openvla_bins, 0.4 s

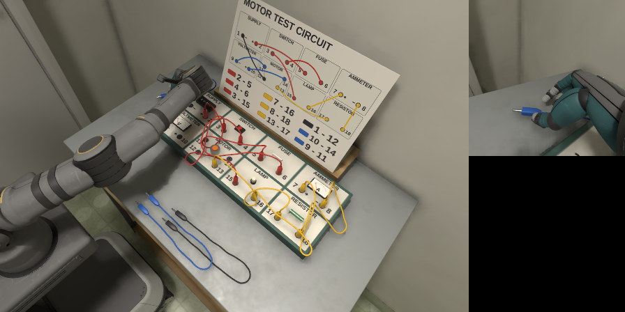R -204 -212 966, -58 40 71, 9 -84 54, 13, tips 12 21 104, 13 57 105, 5 36 62. Base. Camera 744, 4 -54 -84

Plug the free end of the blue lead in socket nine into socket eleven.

120 136 142 128 128 131 21 128 131 128 128 124 128 128 128 128 128 128 128
